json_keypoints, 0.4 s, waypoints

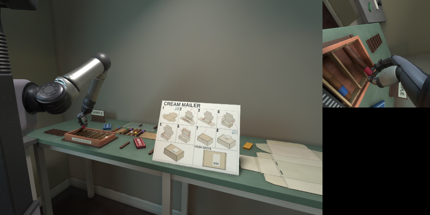R 503 -125 73, 24 -14 -96, 50 86 0, 11, tips 12 27 105, 20 51 105, 5 50 105, -8 36 48. Base. Camera -616 -473 411, 97 -14 -20, -14 -99 1
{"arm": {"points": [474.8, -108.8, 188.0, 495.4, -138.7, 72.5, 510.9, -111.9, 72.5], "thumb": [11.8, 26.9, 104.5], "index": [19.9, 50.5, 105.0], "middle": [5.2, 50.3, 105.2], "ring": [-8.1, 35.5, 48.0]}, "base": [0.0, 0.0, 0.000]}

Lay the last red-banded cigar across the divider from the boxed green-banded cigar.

{"arm": {"points": [472.4, -107.8, 162.1, 498.6, -134.3, 47.6, 508.6, -117.0, 47.6], "thumb": [12.3, 30.9, 104.0], "index": [19.9, 49.0, 105.0], "middle": [5.1, 47.7, 104.5], "ring": [-8.1, 35.6, 47.9]}, "base": [-0.1, -0.2, 0.000]}
